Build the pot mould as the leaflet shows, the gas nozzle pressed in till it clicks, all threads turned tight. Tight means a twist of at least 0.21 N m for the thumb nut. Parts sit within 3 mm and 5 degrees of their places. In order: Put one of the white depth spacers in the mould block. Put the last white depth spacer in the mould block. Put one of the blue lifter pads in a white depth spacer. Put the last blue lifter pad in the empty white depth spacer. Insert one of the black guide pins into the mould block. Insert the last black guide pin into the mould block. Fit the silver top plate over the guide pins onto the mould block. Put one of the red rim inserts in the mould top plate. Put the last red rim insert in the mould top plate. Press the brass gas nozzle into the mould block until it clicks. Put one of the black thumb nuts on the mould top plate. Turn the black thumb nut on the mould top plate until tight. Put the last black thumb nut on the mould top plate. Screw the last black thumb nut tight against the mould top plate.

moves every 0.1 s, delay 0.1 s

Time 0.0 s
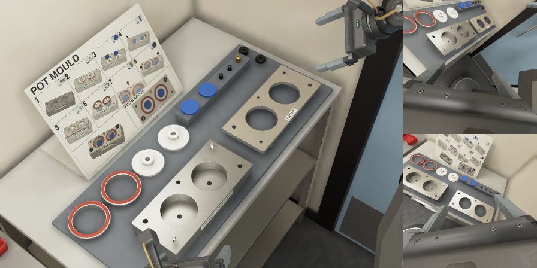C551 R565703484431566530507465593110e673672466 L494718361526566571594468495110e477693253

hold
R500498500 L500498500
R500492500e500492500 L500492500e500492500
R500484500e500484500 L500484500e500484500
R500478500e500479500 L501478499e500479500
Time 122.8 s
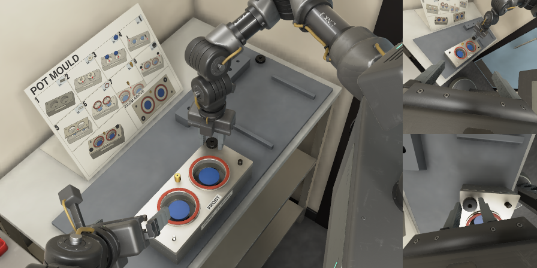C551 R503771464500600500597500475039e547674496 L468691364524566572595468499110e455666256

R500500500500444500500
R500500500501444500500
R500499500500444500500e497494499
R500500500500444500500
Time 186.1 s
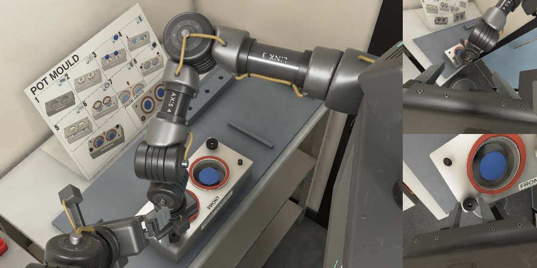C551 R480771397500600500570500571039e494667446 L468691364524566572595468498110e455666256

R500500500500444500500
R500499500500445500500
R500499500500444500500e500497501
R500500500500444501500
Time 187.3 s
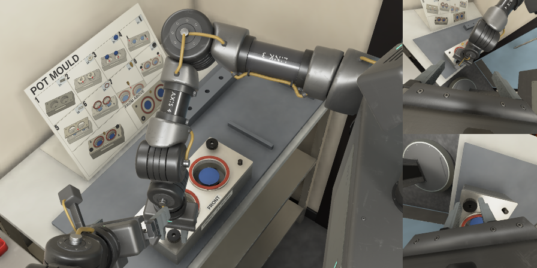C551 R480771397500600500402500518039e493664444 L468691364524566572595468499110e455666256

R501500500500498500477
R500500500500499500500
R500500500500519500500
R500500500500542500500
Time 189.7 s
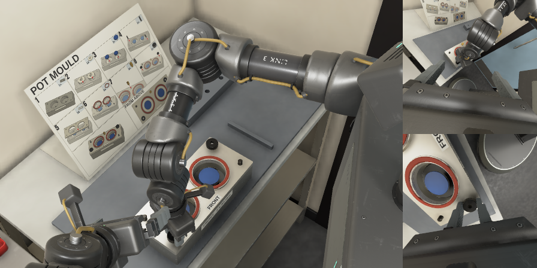C551 R480771398500600500549500413030e496676450 L468691365524566571595468499110e455666256

R499500498500536500500
hold
R500500500500483500500
R500499500500457501500
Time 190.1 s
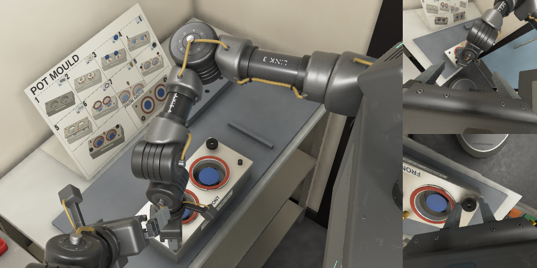C551 R480771397500600500500500400040e496677450 L468691364524566572595468499110e455666256

R501499500500446501500e498490498
R501500500500444500500
R500500500500444500500
R500500500500444500500e497489495
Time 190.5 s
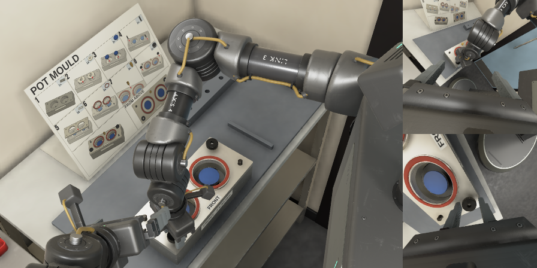C551 R480771397500600500566500425040e495674449 L468691364524566572595468499110e455666256

R500500500500444500500
R500499500500445500500
R500499501500445501500
R501500500500444501500e497489495
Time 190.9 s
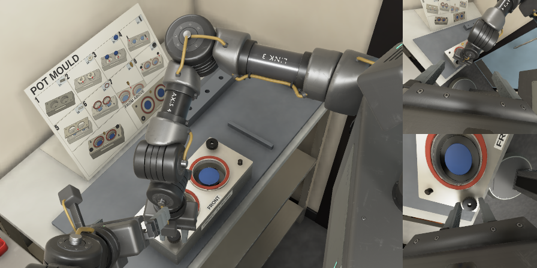C551 R480771397500600499600500497040e494670447 L468691364524566572595468499110e455666256

R500500500501444500500
R500500500501445500500
R500500500500445500500e498490495
R500499500500444500500
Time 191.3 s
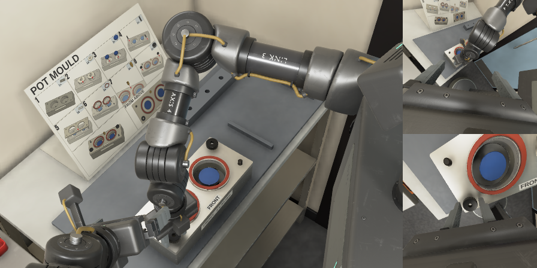C551 R480771397500600500570500572040e493666445 L468691364524566572595468499110e455666256

R500499500500444500500e500498500
R500500500500444501500
R500500500500444501500
R500499500500444500500e500499501
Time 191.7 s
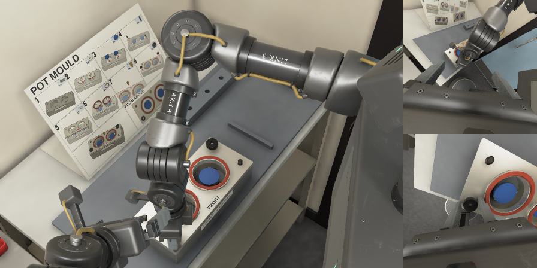C551 R480771397500600500494500600040e493664444 L468692364524566571595468499110e455666256

R501500500500444500500
R500501500500444500500e500503500
R500500500500443500500e500501500
R500500500500448500500
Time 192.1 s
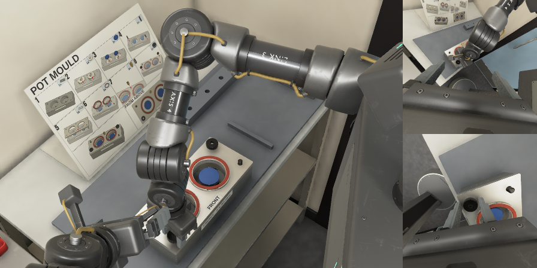C551 R480771397500600500422500563040e493663444 L468691364524566572595468499110e455666256

R500500500500467501500
hold
hold
hold
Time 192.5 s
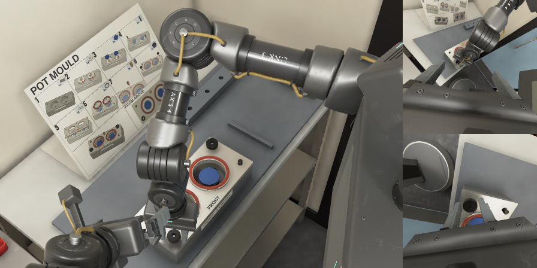C551 R480771397499600499402499518040e493662443 L468691364524566572595468499110e455666256

R500500500500497500476
R500500500500499500500
R500500500500519500500
R500500500500542499500
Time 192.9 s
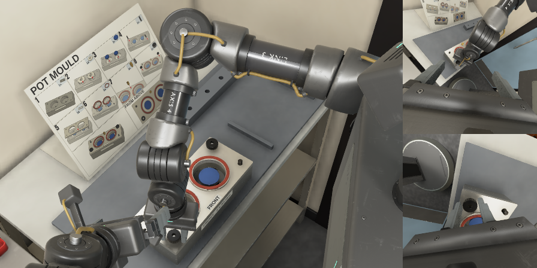C551 R480771397499600499401499516030e493662443 L468691364524566572595468499110e455666256

R501500500500554499500
R501500500500557500500
R501500500499556500500
R501500500499555500500e502507505
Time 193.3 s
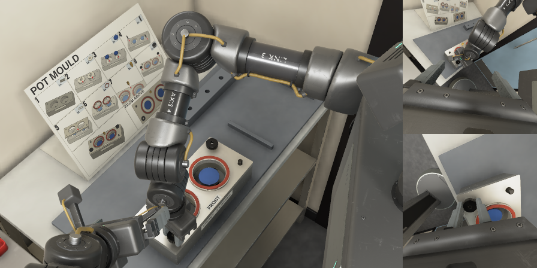C551 R480771397499600500436500577029e494667445 L468691364524566572595467499110e455666256

R502500499499556500500
R502500499499556500500
R502500499499556499500
R502500498499556499500
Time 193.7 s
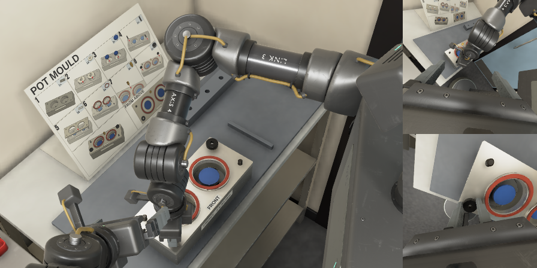C551 R480771398499600500513500599029e495670447 L468691364524566572595468499110e455666256

R502500498499555500500
R501500498499557500500e503508505
R501500497499556500500
R501500497499556500500
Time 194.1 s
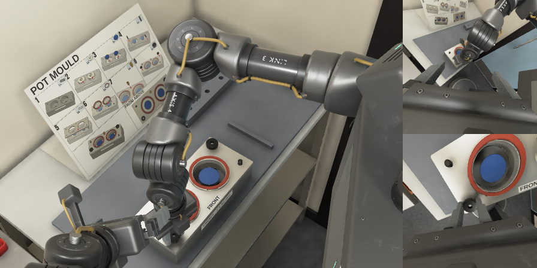C551 R480771398500600501582500557029e496675449 L468691365524566571595468499110e455666256

R501500497498555500500e501500502
R500500497498556501500
R500500497499556501500e501503501
R500500497499556501500e500500500
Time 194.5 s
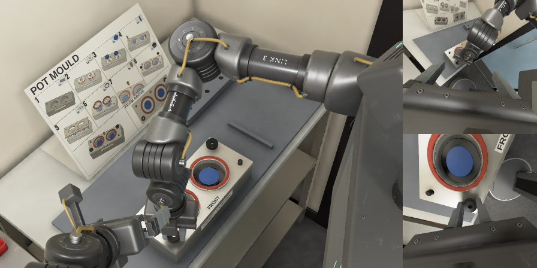C551 R480771398500600500598500478029e496676450 L468691365524566571595468498110e455666256

R499500497499556501500e499496499
R499500497499556501500
R499500497499557501500
R499500498499553501510
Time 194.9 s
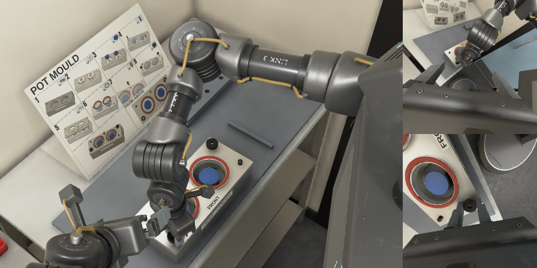C551 R481771398500600500550500414029e496677450 L468691364524566571595468499110e455666256

R499500498499536501500
R498500498500514501500
R498500498500483501500e498494498
R498500498499458501500
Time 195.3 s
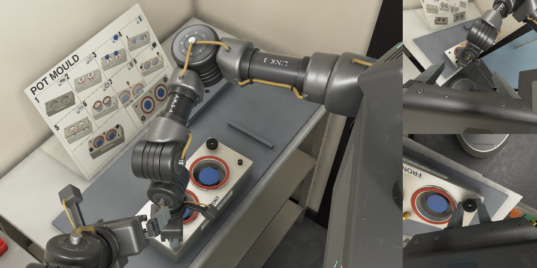C551 R481771398500600500500500400029e497680450 L468691364524566572595468499110e455666256

R498500498500446501500
R499500500500445501500e498490498
R500499500500445500500
R501499501500445500500
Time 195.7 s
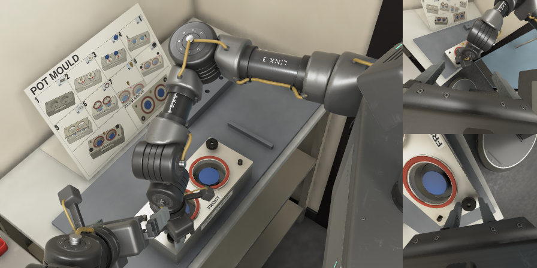C551 R480771397500600499564500423039e496676450 L468691364524566572595468499110e455666256

R501500501500445500500
R500500500500446501500e497489495
R500500499500446501500
R500500500501445500500
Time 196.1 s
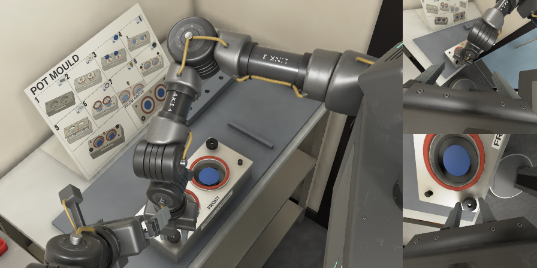C551 R480771397500600499600500493039e495672448 L468691364524566572595468499110e455666256

R500499500501446500500
R500499500500445500500e497489494
R501500500500445500500
R500500500500446501500
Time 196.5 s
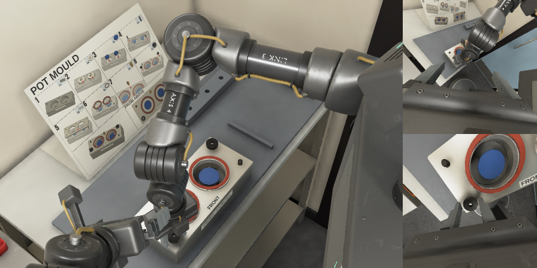C551 R480771397500600500573500568039e494668446 L468691364524566572595468499110e455666256

R500500500500445500500e498490496
R500500501500446500500
R500500500500446500500e500498500
R501500500500445500500
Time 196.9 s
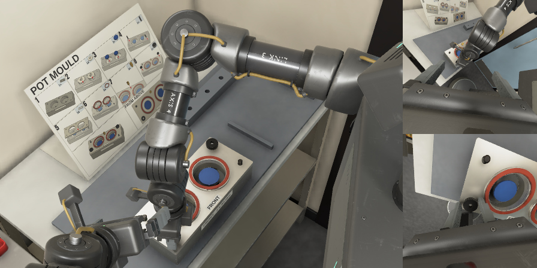C551 R480771397500600500502500600039e493664444 L468691364524566572595468499110e455666256

R500499500500445500500
R499499500500446501500e500498501
R500500500500446500500
R501500500500449500500
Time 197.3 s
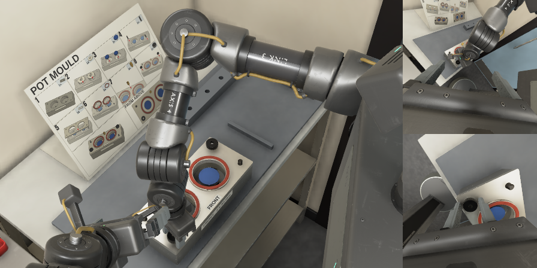C551 R480771397500600500429500570039e493663444 L468691364524566572595468498110e455666256

R500500500500468500500
R500500500500488500500
hold
hold
